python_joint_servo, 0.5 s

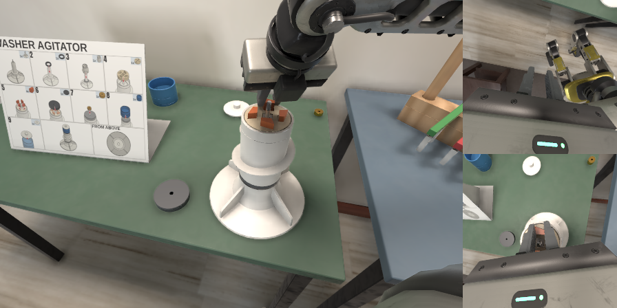R joints 111 58 -93 133 -104 93 89, 410 -218 253, 51 -14 -85, -26 -97 0, 17. L joints 140 58 -97 128 -47 101 38, 260 200 339, 0 0 -100, -57 -82 0, 23. Torso joints 294. Base. Head -22 46. Camera 115 -30 468, 65 -26 -72, -37 -93 0
right.servo_j([1.932, 1.008, -1.619, 2.325, -1.809, 1.625, 1.554])
right.gripper.move(0.017)
left.servo_j([2.438, 1.011, -1.689, 2.242, -0.824, 1.763, 0.669])
left.gripper.move(0.023)
torso.move(0.294)
base.move(0.000, 0.000, 0.000)
head.move(-0.380, 0.800)

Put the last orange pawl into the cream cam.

right.servo_j([1.921, 1.010, -1.625, 2.335, -1.829, 1.620, 1.563])
right.gripper.move(0.014)
